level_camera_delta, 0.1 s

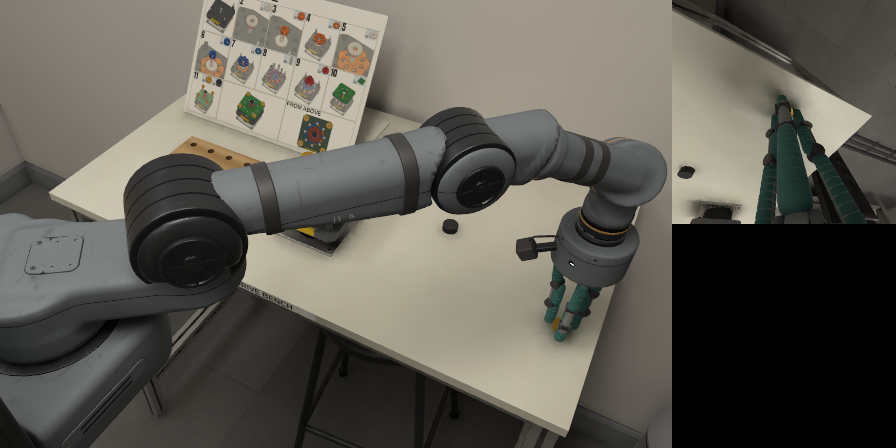R 348 764 586, 0 100 0, 64 0 -77, 25. Base. Camera 781, 0 69 73, 100 0 0

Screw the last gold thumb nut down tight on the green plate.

R499497500500500500494
